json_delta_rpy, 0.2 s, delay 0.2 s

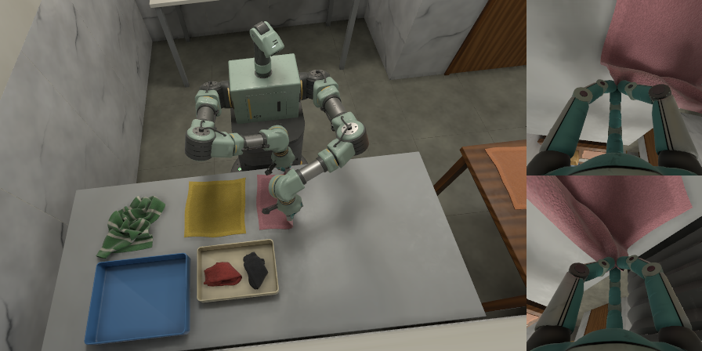R 320 56 896, 0 16 -99, -97 -25 -4, 4, tips 0 -8 147, 10 7 146, -9 6 147. L 518 54 898, 0 16 -99, -71 -69 -11, 3, tips 0 15 144, 7 -1 147, -6 -1 147. Base. Camera 955 -42 2029, -48 0 -88, 9 99 -5

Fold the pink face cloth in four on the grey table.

{"right": {"position": {"x": -0.8, "y": -14.4, "z": -3.5}, "rotation": {"roll": 2.3, "pitch": 0.0, "yaw": 0.0}, "grip": 0.22}, "left": {"position": {"x": 0.4, "y": -15.2, "z": -4.3}, "rotation": {"roll": 2.1, "pitch": -0.1, "yaw": 0.0}, "grip": 0.20}}
